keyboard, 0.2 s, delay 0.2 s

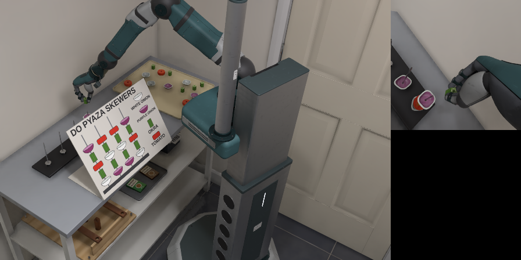R -400 1168 1496, 0 100 0, -96 0 29, 9, tips 16 31 124, 21 55 126, 4 56 125. Base. Camera 1345, 3 66 75, 100 -5 0

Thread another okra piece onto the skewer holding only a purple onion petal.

> a12 f4 s31 q3 x9
